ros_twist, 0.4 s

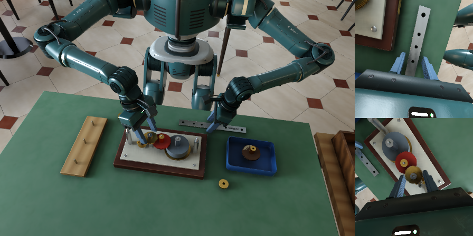R 492 -44 948, 13 29 -95, 92 -40 0, 46. L 357 161 866, 0 -33 -95, -100 0 0, 44. Base. Camera 924 87 1586, -62 -6 -78, -13 99 3

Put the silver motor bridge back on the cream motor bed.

right_twist: {linear: {x: -0.016, y: -0.016, z: 0.089}, angular: {x: -0.07, y: -0.05, z: 0.25}}
right_gripper: {position: 0.046}
left_twist: {linear: {x: 0.001, y: 0.014, z: 0.059}, angular: {x: 0.00, y: 0.00, z: 0.00}}
left_gripper: {position: 0.044}
cmd_vel: {linear: {x: 0.000, y: 0.000}, angular: {z: 0.000}}
